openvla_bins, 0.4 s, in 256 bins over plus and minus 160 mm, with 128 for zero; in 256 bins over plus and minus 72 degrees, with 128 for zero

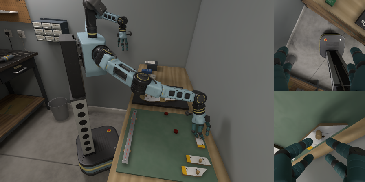R 360 242 812, 20 95 23, 78 -30 55, 23, tips 18 -20 131, 19 20 131, -19 20 131, -19 -20 131. L -131 -402 1340, -5 84 54, 40 51 -76, 112, tips 19 66 131, 19 -66 131, -19 -66 131, -19 66 131. Base. Camera 678, 5 -84 -54

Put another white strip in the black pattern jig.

128 134 132 128 128 128 22 128 133 128 128 123 128 128 123 128 128 133 128 128 128 128 128 128 128 255 128 128 128 128 128 128 128 128 128 128 128 128 128 128 128
